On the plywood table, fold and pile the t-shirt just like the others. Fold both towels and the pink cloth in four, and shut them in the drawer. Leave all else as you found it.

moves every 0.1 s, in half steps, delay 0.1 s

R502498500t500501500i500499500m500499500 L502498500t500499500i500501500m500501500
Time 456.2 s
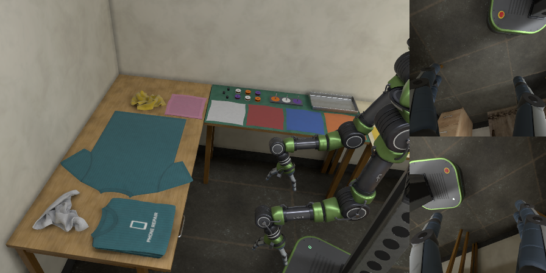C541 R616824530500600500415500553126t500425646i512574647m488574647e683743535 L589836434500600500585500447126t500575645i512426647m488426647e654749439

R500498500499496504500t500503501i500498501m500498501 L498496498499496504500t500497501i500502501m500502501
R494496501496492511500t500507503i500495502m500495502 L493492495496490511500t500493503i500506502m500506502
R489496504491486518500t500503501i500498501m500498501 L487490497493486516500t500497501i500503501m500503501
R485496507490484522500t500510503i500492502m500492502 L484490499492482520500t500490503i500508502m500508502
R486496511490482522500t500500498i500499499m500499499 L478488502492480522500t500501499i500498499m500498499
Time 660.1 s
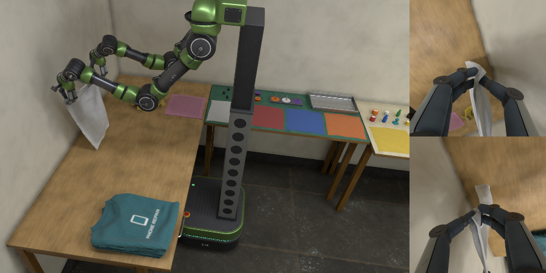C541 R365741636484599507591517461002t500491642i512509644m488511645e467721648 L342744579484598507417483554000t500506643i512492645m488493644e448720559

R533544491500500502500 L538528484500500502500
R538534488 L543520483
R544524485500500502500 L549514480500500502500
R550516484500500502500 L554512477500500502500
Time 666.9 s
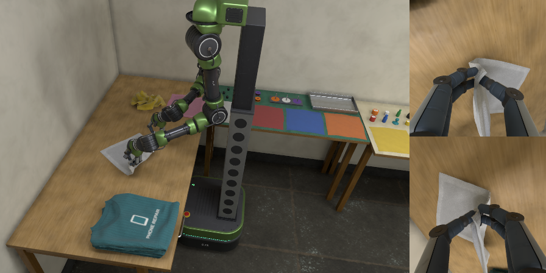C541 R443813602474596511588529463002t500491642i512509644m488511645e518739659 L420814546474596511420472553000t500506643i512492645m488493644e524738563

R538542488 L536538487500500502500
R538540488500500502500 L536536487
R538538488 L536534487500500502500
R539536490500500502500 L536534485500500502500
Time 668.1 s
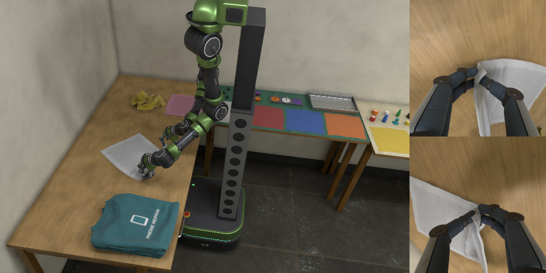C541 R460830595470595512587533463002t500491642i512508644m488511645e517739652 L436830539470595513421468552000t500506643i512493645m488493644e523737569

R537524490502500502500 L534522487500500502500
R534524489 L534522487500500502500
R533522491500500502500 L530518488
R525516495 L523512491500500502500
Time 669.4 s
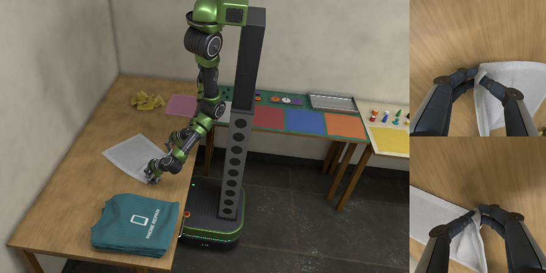C541 R466835592474596511588528463002t500491642i512509644m488511645e516738649 L443835537468594513421466552000t500506643i512493645m488493644e521737572

R498506500492500481500
hold
Rt500515493i500489496m500487495
R502500502t500510496i500493498m500491497
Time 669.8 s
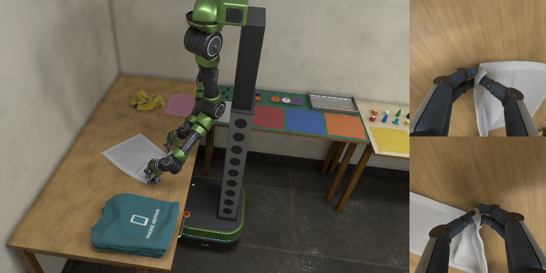C541 R466836592483598507591518462002t500491642i512509644m488511645e516739650 L443835537468594513422466552000t500506643i512493645m488493644e521737572

Rt500509497i500494498m500492497
R502498502t500505498i500497498m500495498
Rt500498501i500503500m500501500
Rt500493502i500506501m500505501
Rt500492502i500506501
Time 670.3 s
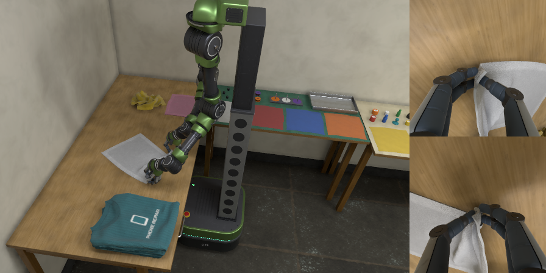C541 R466836592484598507591518462006t500489644i512512645m488513646e516739651 L443835537468594513422466552000t500506643i512493645m488493644e521737572

Rt500493502i500505501m500504501
Rt500494501i500505501m500505501
R500498500t500497500m500503500
Ri500502500
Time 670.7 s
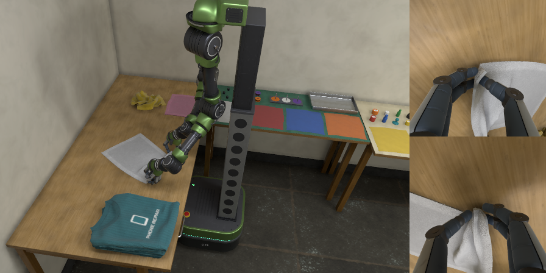C541 R466836592484598507591518462021t500480646i512518647m488518647e516739651 L443835536468594513422466552000t500506643i512493645m488493644e521737572

hold
Rt500497500i500503500m500503500
hold
hold
hold
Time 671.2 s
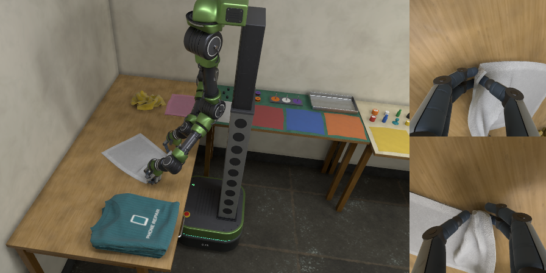C541 R466836592484598507591518462027t500477645i512522647m488521647e516739651 L443835536468594513422466552000t500506643i512493645m488493644e521737572

Rt500497500i500503500m500503500
R502498500m500503500
hold
hold
R500498502t500497500i500503500m500503500
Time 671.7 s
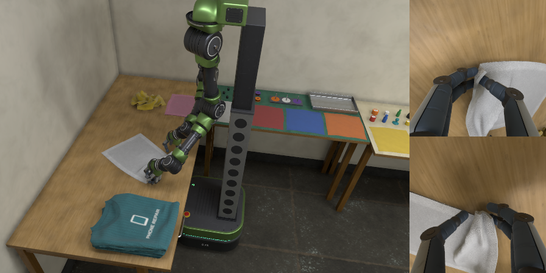C541 R466836592484598507591518462033t500474645i512525647m488525647e516739651 L443835536468594513422466552000t500506643i512493645m488493644e521737572

Rm500503500
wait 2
Rt500497500i500504500m500504500
R502498502m500503500
hold
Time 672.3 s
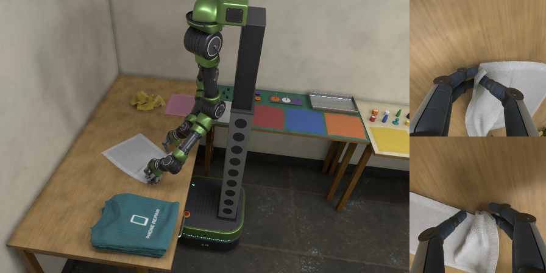C541 R466836592484598507591518462042t500470645i512529647m488529647e516739651 L443835537468594513422466552000t500506643i512493645m488493644e521737572

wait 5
R500500500
hold
hold
R500500500
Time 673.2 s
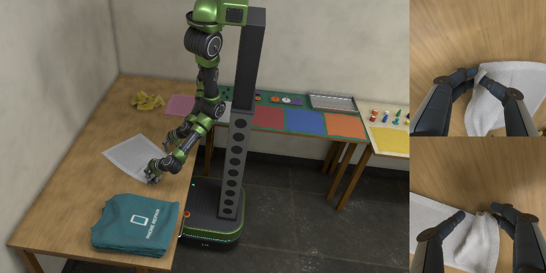C541 R466836592484598507591518462044t500469645i512531647m488530647e516739651 L443835536468594513422466552000t500506643i512493645m488493644e521737572

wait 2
R504496501501500504500i500499500
R506494501504500507500
R508492498504500511500
R509490496505500513500t500501500i500498500m500499500
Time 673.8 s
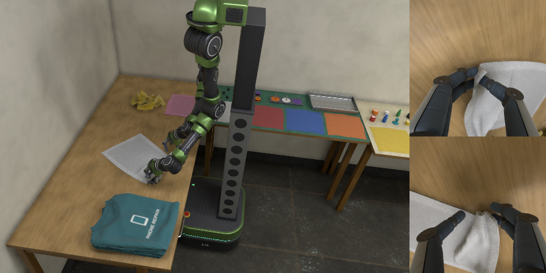C541 R467835592481598508590521462044t500469645i512530647m488530647e516739650 L443835537468594513422466552000t500506643i512493645m488493644e521737572

R511490496505500515500i500499500
R511492496507500515500i500499500
R511494496507500515500
R511494494507500515500i500499500m500499500
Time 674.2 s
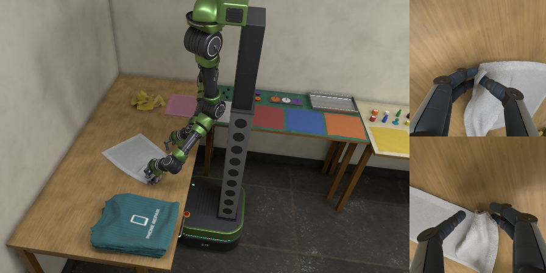C541 R468834591473595511588530463042t500469645i512529647m488529647e517738648 L443835536468594513422466552000t500506643i512493645m488493644e521737572

R511496492507500517500t500501500
R512496489507500517500i500499500
R512498489507500517500t500501500
R512498487507500517500i500499500
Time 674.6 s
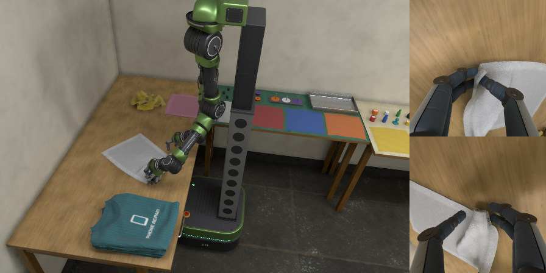C541 R469833590465592515585538464041t500470645i512528647m488529647e517738645 L443835536468594513422466552000t500506643i512493645m488493644e521737572

R511500483505500515500t500504499i500496499m500496499
R509500476504500511500t500503500m500496500
R508500470504500509500t500505499i500496499m500496499
R506502468t500511497i500491498m500492498
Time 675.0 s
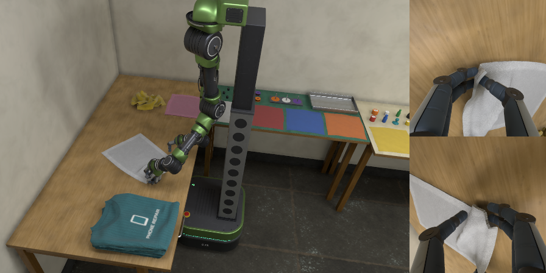C541 R471833586457588518582547466034t500474645i512524646m488525646e517735634 L443835536468594513422466552000t500506643i512493645m488493644e521737572

R501506475t500504500i500496500m500496500
R497512484500500498500t500502501i500498501m500497501
Rt500502500i500498500m500498500
Rt500512496i500491497m500491497
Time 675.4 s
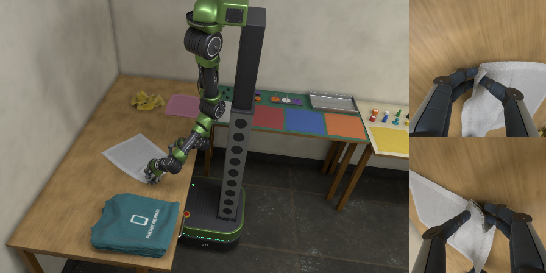C541 R470834583457588519581547466023t500480645i512520646m488520646e516731626 L443835536468594513422466552000t500506643i512493645m488493644e521737572

R500502502t500501500i500498500m500498500
Rt500504499i500496499m500495499
Rt500496502i500503501m500502501
Rt500504500i500497500m500497500
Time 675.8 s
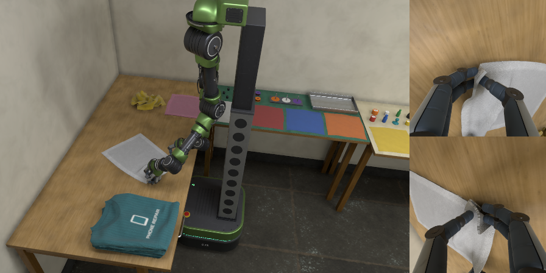C541 R470835583457588518581547466014t500485643i512515645m488516645e516731625 L443835536468594513422466552000t500506643i512493645m488493644e521737572

Rt500498501i500502501m500501501
R500500502t500504499i500497500m500496500
Rt500499501i500501501m500501501
R500502502t500506499i500496499m500496499
Rt500498501i500500501m500500501
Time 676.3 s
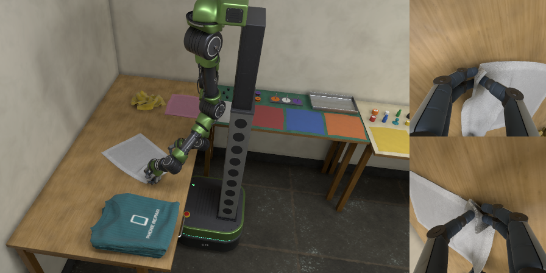C541 R470835583457588518581547466011t500487644i512515646m488514646e516731625 L443835536468594513422466552000t500506643i512493645m488493644e521737572

Rt500503499i500496499m500496499
Rt500505498i500495498m500494498
Rt500504499i500496499m500496499
Rt500506497i500495498m500494498
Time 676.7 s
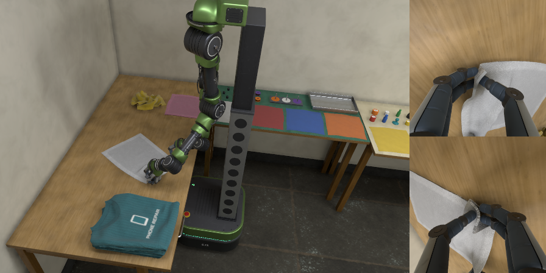C541 R470835583457588518581547466002t500491643i512510644m488509645e516731625 L443835536468594513422466552000t500506643i512493645m488493644e521737572

Rt500507497i500494498m500494498
Rt500513494i500490496m500489496
R500500502t500515492i500488495m500487494
Rt500515492
R498500502i500489495m500487494
hold
R498500502
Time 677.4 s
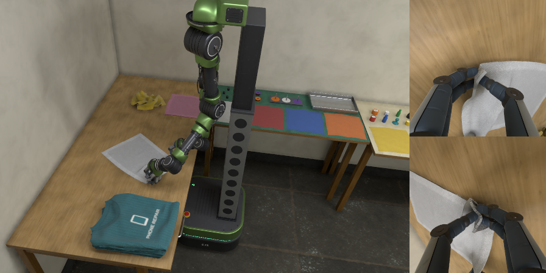C541 R470835583457588518581547466000t500493642i512506643m488508644e516731624 L443835536468594513422466552000t500506643i512493645m488493644e521737572

hold
hold
R500498502
hold
hold
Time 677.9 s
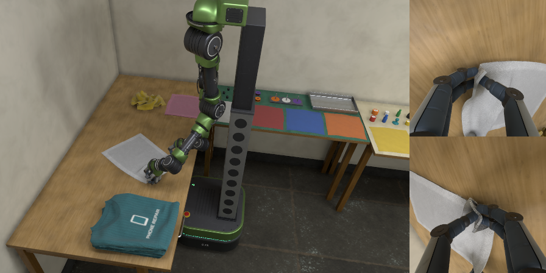C541 R470835583457588518581547466000t500493642i512506643m488508644e516731625 L443835536468594513422466552000t500506643i512493645m488493644e521737572

hold
R500496498498502498500 L497494496500500498500
R499490494497504496500 L492488491
R498486490497506495500 L489482486499502496500
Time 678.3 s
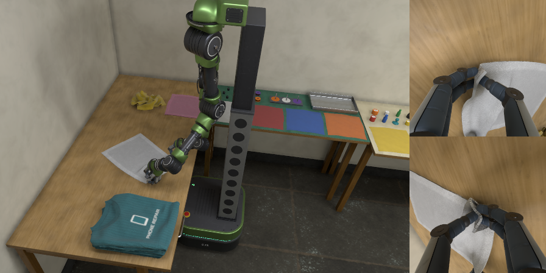C541 R470835583458589518582546465000t500493642i512506643m488508644e516731625 L442834536469594513421467552000t500506643i512493645m488493644e520737571

R497482486496506493500 L487480486499502494500
R497482486494506491500 L485476485498504492500
R495480487494508491500 L482474483498504492500
R495478487494508489500 L480472484498504492500
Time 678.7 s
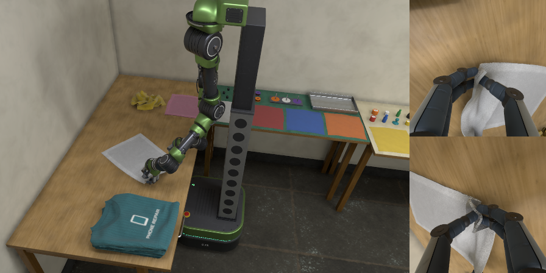C541 R469832580463591517582541461000t500493642i512506643m488508644e515732628 L440831533473595513421470554000t500506643i512493645m488493644e520737570

R493474485494510489500 L479470486498504492500
R493472487493510487500 L477468486498504492500
R492470489493510487500 L477466488498504490500
R492470491493510485500 L476464491498504490500
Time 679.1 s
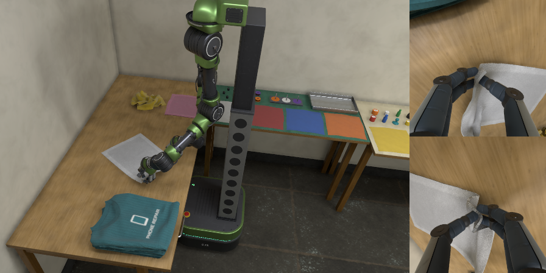C541 R468828578470594516583534455000t500494641i512506643m488508644e514733631 L436826531478597513421474556000t500506643i512493645m488493644e518738567

R490468492493512485500 L474464495498504490500
R491468496493512485500 L473462499498504492500
R489468498493512485500 L473462506498504492500
R492472502494510489500 L471462510497504495500
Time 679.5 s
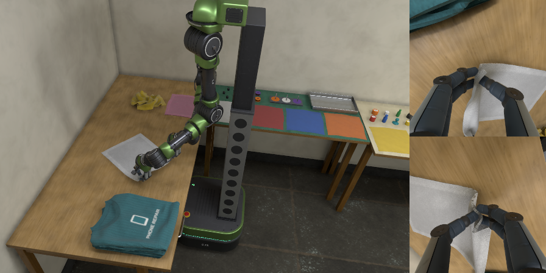C541 R466823576479597514582525448000t500494641i512506643m488508644e513734634 L432820530483598512421479558000t500506643i512493645m488493644e517738565

R494480501 L472462514497502495500
L482472512
hold
L499494504
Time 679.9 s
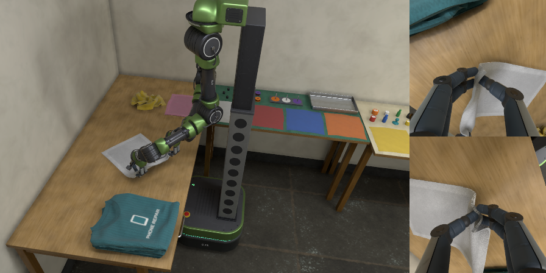C541 R466821576482598513581522446000t500494641i512506643m488508644e512735635 L428816532486598511421482559000t500506643i512493645m488493644e517739563

R502498502
hold
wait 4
R497494507497500496500 L497496507498502498500
R495490513495500495500 L490494512495502497500
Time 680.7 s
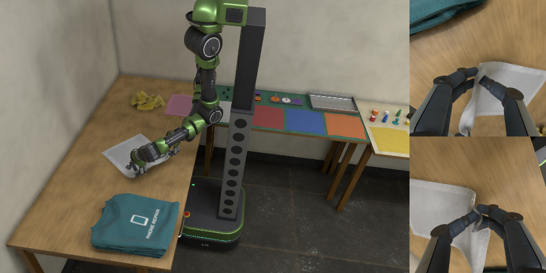C541 R466821576482598513581522446000t500494641i512506643m488508644e512735635 L428816532486598511421482559000t500506643i512493645m488493644e517739563

R489486518494502493500 L486490519494502493500
R488486521494502491500 L484490522494502493500
R486484521494502491500 L482488524494502491500
R486482523492502491500i500489495 L480488524494502491500
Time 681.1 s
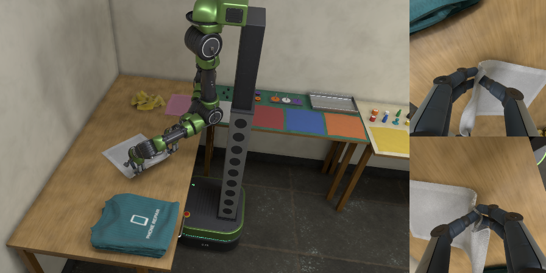C541 R464819579487599509582516444000t500494641i512506643m488508644e512736640 L426814535490599508421487560000t500506643i512492645m488493644e517739562

R486480523492502491500 L481488526492502489500
R485478526492502489500 L479486527492500489500
R483476526492502489500m500486494 L477484529490500490500
R481476528491502487500 L475480528492502489500
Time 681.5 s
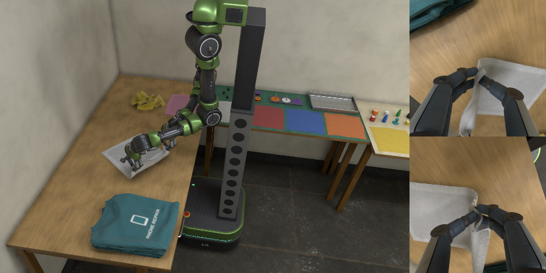C541 R461816582492600506582510443000t500494641i512506644m488508644e513737645 L423813538495600504421494561000t500506643i512492645m488493644e516739560

R481474528491502487500 L477480529492502491500
R481472528492504489500 L477478527
R481470528494504493500 L477474527498504498500
R483466526497506496500 L477468525
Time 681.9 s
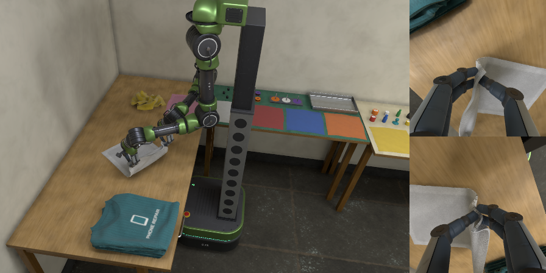C541 R458811587499600500581501441000t500494641i512506644m488508645e513738651 L418809543500600500422500562000t500506643i512492645m488493644e513739557

R483462526498506498500 L477464525500504500500
R483458526500506498500 L477460525500504500500
R482456524500506500500 L477458525500504500500
R482452524500506500500 L477454525500504500500
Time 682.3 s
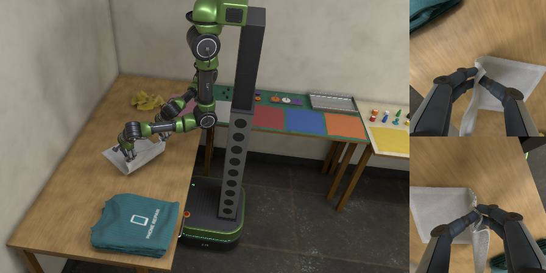C541 R455806590500600499579499439000t500494641i512506644m488508645e514739653 L414804546500600500423500564000t500506643i512492645m488493644e512739556

R482452524500506500500 L477454525500504500500
R482450524500508500500 L477454525500504500500
R483454526 L475456528500506500500
R481456526500508500500 L473460526
